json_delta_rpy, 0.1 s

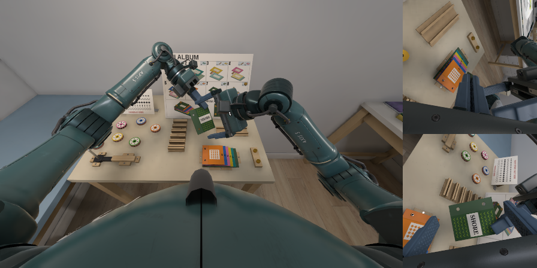R 422 -14 993, 35 68 -64, 61 35 71, 108. L 497 -9 988, -38 -65 -65, -61 -35 71, 2. Base. Head 0 50. Camera 106 0 1294, 64 0 -76, 0 -100 0

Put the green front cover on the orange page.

{"right": {"position": {"x": 0.0, "y": 0.5, "z": -0.9}, "rotation": {"roll": 0.2, "pitch": 0.0, "yaw": 0.0}}, "left": {"position": {"x": 0.2, "y": 0.3, "z": -0.1}, "grip": 0.00}}
